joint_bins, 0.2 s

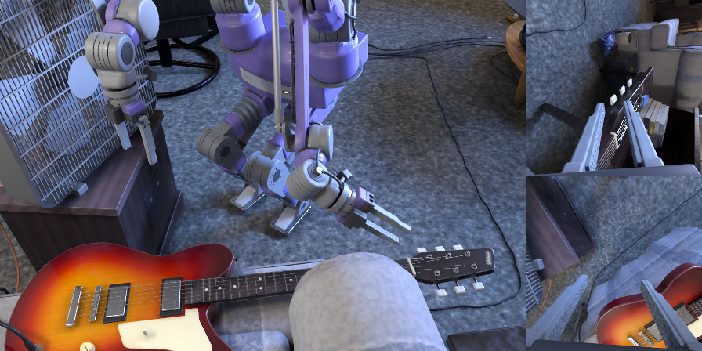R joints -24 34 93 -5 78 24, 537 70 200, 0 0 -100, 0 100 0, 80. L joints 28 44 144 -53 83 17, 293 600 63, -38 76 -53, -35 41 84, 28. Torso joints 73. Camera 962 802 828, -56 -49 -67, -63 78 -4

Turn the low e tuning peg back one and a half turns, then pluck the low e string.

128 128 128 128 128 128 255 128 141 130 120 133 133 90 128
